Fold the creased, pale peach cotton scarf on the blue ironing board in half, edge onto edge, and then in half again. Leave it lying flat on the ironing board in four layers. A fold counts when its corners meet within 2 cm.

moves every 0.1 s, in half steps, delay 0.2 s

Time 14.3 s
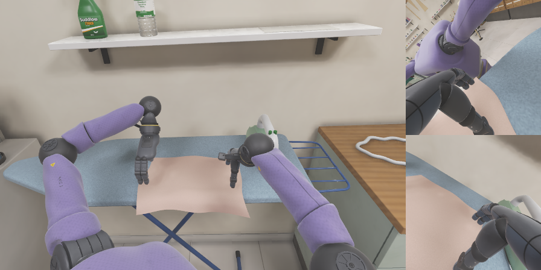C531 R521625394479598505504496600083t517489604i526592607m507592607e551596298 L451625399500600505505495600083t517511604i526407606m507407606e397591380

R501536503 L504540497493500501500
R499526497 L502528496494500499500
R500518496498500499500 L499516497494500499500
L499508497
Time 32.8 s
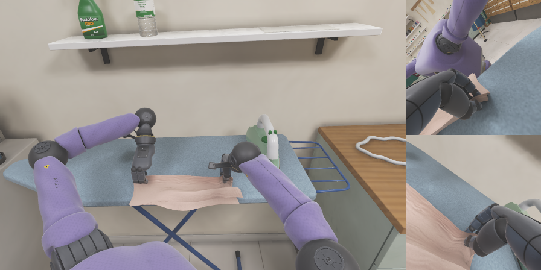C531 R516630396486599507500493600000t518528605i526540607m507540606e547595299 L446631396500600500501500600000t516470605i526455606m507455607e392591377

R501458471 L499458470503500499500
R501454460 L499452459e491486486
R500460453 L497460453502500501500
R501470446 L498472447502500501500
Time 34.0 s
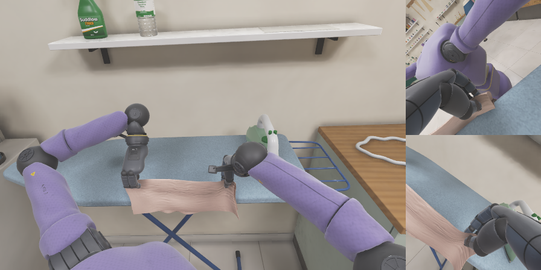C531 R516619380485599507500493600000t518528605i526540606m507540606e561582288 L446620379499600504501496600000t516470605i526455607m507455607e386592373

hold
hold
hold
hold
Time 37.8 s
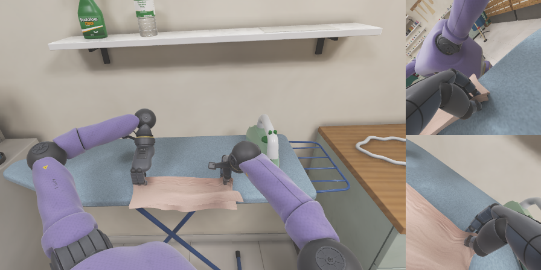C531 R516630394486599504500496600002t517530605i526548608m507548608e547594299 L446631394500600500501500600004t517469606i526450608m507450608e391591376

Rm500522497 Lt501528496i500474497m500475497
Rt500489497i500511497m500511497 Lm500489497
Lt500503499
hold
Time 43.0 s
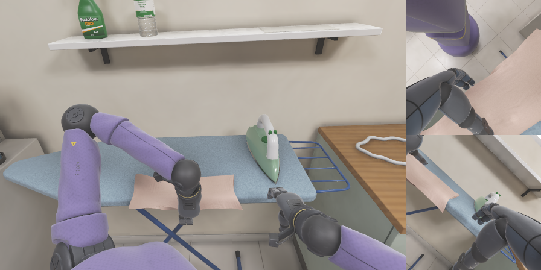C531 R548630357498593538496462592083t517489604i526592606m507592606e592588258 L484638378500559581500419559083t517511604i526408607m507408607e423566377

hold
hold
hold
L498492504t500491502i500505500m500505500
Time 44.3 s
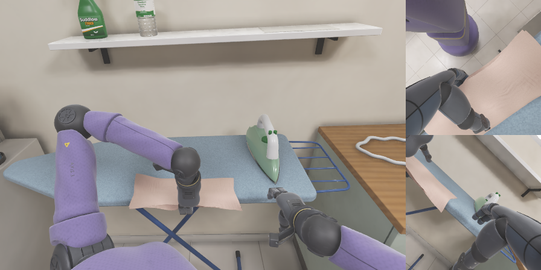C531 R548630357498593538496462592083t517489604i526592606m507592606e592588258 L484630379500559581500419559068t517498606i526414607m507414607e420564374

L498500495t500496500
L500502496t500496500
L500502496t500496500
hold
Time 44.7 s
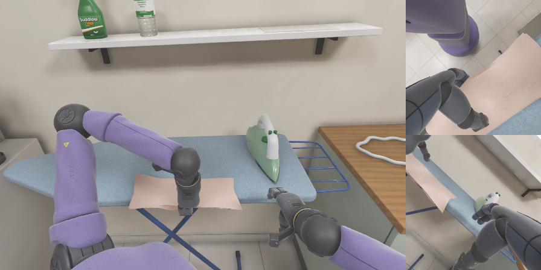C531 R548630357498593538496462592083t517489604i526592606m507592606e592588258 L484630378500559581501419559064t517493606i526414607m507414607e420564374

L499500497t500497500
L500502496t500497500
L498502495
L498502495t500498500
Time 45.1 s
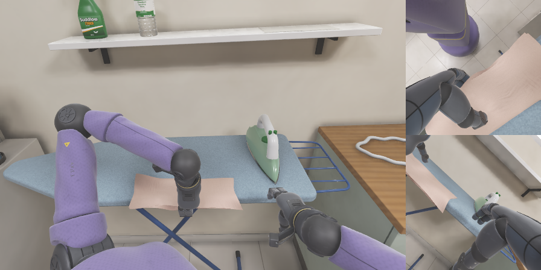C531 R548630357498593538496462592083t517489604i526592606m507592606e592588258 L484631378500559581500419559061t517490606i526414607m507414607e421564374

L498502495t500498500
L500502496
L500502496t500502500i500501500
L498500495t500493499i500508500m500504500
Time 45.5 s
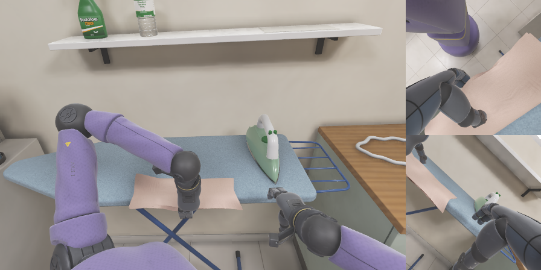C531 R548630357498593538496462592083t517489604i526592606m507592606e592588258 L484632377500559581501419559058t517487606i526414607m507414607e421563375

L498500495t500499500i500505500m500505500
L498500495t500498500i500505500m500505500
L500502496t499499500i500505500m500505500
L500502496i500505500m500505500
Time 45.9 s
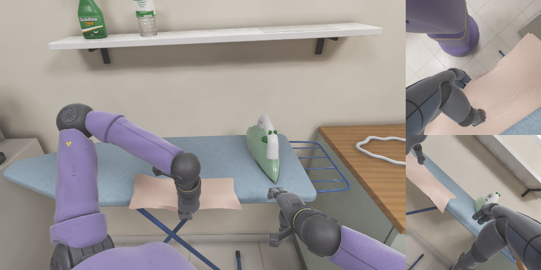C531 R548630357498593538496462592083t517489604i526592606m507592606e592588258 L484633376500559581501419559051t517485606i526418607m507418607e422563375

L500504496i500505500m500505500
L498504495t500498500i500505500m500505500
L498502495i500505500m500505500
L498502495i500505500m500505500
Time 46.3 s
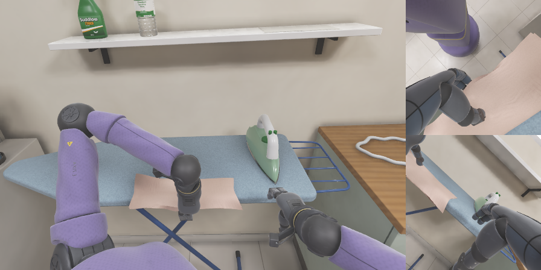C531 R548630357498593538496462592083t517489604i526592606m507592606e592588258 L484634376500559581501419559045t516484606i526424607m507424607e422563375

L500500496t500498500i500505500m500505500
Li500505500m500505500
Lt500498500i500505500m500505500
L499498497t500498500i500505500m500505500
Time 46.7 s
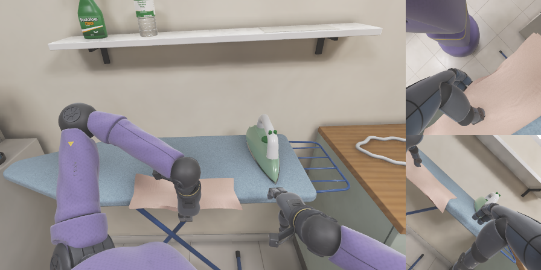C531 R548630357498593538496462592083t517489604i526592606m507592606e592588258 L484635375500559581500419559037t517482606i526429607m507429607e423563375

Lt500497500i500505500m500505500
Lt500497500i500505500m500505500
Lt500497500i500505500m500505500
Lt500497500i500505500m500505500
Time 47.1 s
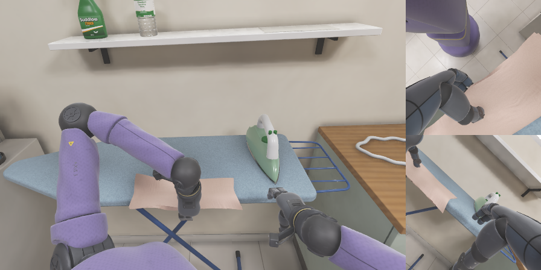C531 R548630357498593538496462592083t517489604i526592606m507592606e592588258 L484635375500559581500419559028t517479606i526436607m507436607e423563375

Lt500496500i500505500m500505500
Li500505500m500505500
Lt500497500i500505500m500505500
Lt500496500i500505500m500505500
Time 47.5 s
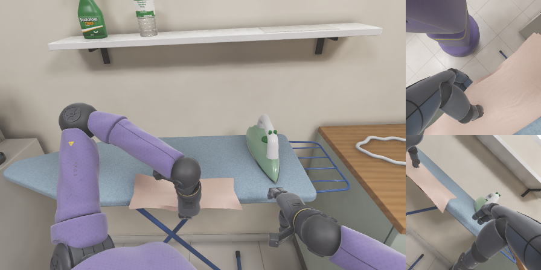C531 R548630357498593538496462592083t517489604i526592606m507592606e592588258 L484635375500559581501419559018t517476606i526442607m507442607e423563375

Lt500496500i500505500m500505500
Lt500495500i500505500m500505500
Lt500495500i500505500m500505500
Lt500495500i500505500m500505500
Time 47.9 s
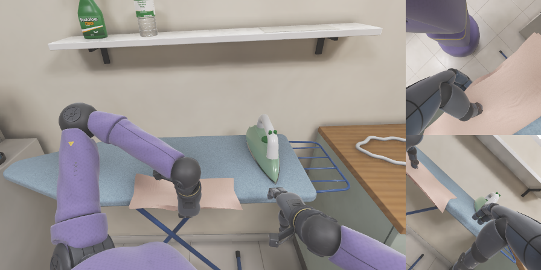C531 R548630357498593538496462592083t517489604i526592606m507592606e592588258 L484635375500559581501419559009t517472606i526447607m507447607e423563375

Lt500494500i500506500m500506500
Lt500493500i500506500m500506500
Lt500497499i500506499m500506499
Lt500494498i500507498m500506498
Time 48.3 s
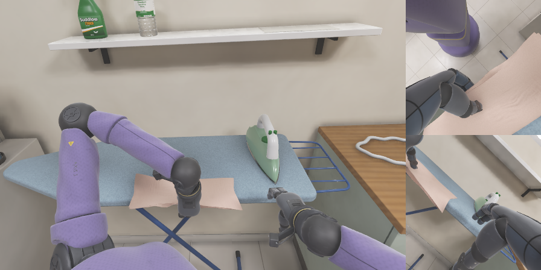C531 R548630357498593538496462592083t517489604i526592606m507592606e592588258 L484635375500559581500419559003t517471607i526452608m507452608e423563375

Lt501486496i500508496
hold
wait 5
L498468512512500499500
L498438526521500499500
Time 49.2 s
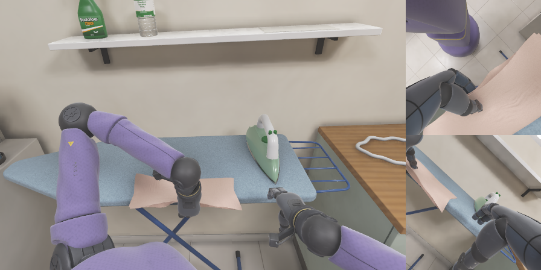C531 R548630357498593538496462592083t517489604i526592606m507592606e592588258 L484635375500559581500419559003t517471607i526453608m507453608e423563375

L500422538527500500500
L499426538525500499500
L499426533527500500500t501488496i500510496m500508497e490488484
L499426533525500499500t501486495i500511495
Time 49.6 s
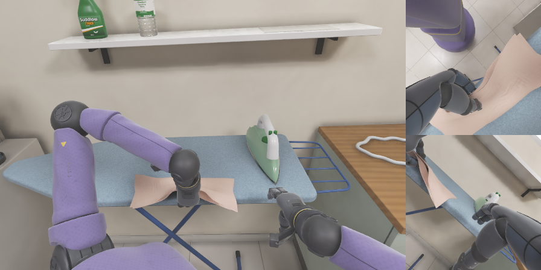C531 R548630357498593538496462592083t517489604i526592606m507592606e592588258 L484623381500547588501412547001t517468607i526452608m507452608e419559370

L500430536522502500500t501485495
L499434538521502499500t501484494i500512494m500508496
L499446533516502499500t501483494
L500462527512502499500t501482494i500513494m500509496
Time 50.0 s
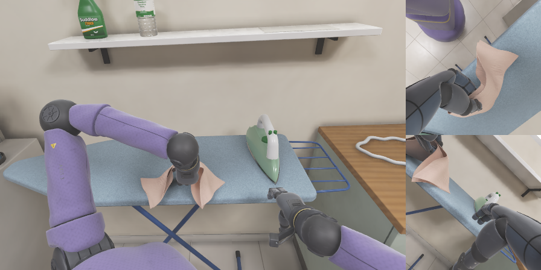C531 R548630357498593538496462592083t517489604i526592606m507592606e592588258 L484606391502529596501404529001t517469607i526452608m507452608e416558367

L500480513t501481493i500513493
Lt502480493i500514493
L499496497502500501500t502479492m500510495
Lt502478491i500515492
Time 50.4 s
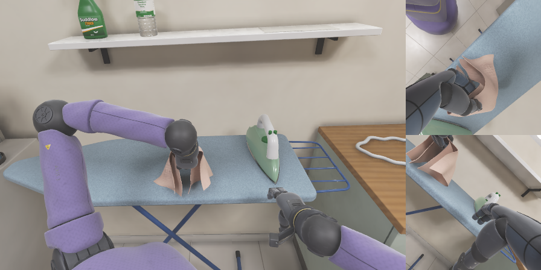C531 R548630357498593538496462592083t517489604i526592606m507592606e592588258 L484601395503525597501403525001t517469607i526452608m507452608e415558366

Lt502477491i500516492
Lt502476490i500516491m500511495
R499496497 L499496497t502475490i500517491
R497484496e504514500 L497484496t502474489i500518490e504478488
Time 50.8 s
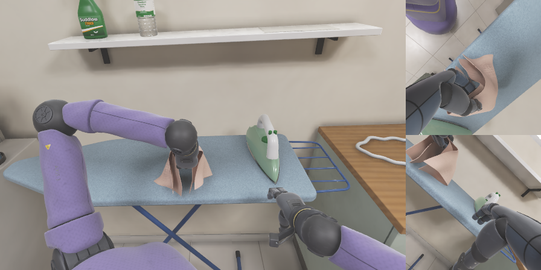C531 R548630357498593538496462592083t517489604i526592606m507592606e592588258 L484601395502524597501403524001t517469607i526453608m507453608e415557366

R496466495e504516497 L497466494501500498500t503473489m500512494e501452471
R497450494e498506495 L496450491t503472488i500519489e500436464
R498444495e494496495 L497444494t503472487e505436469
R501448498e491490495 L500448500t503471486i500520488m500513493e507440474
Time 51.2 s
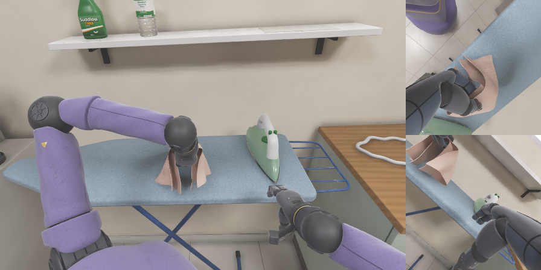C531 R548626357498593538496462592083t517489604i526592606m507592606e592589257 L483597394503524597500403524001t517469607i526452608m507452608e414549361

R502456501e488490496 L502456501t503470486i500521488e510446480
R502466501e490492497 L502464501t503469485m500514493e514450487
R502478501e492502498 L502478501t503468485i500522487e514458494
R500494500e496512503 L502494501t504467484e514480498
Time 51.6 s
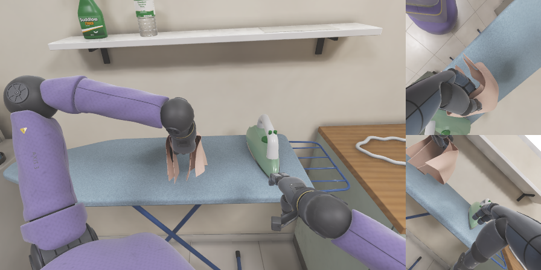C531 R548615357498593538496462593083t517489604i526592606m507592606e590587256 L483586394502524597500403524000t517469607i526453608m507453608e415537356

L502500501499500502500t504467483i500523486m500515492
Lt504466482i500523485
Lt504465482i500524485
L497494494t504464481i500524484m500516492
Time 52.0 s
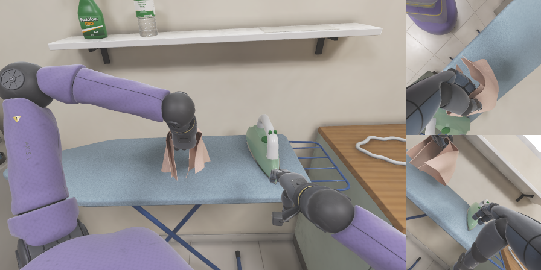C531 R548615357498593537496463593083t517489604i526592606m507592606e590588256 L484586395502524597501403524000t517468607i526453608m507453608e416534355

Lt504464480i500525484
Lt505463479i500526483m500516491
Lt505462479m500517491
Lt505461478i500527482
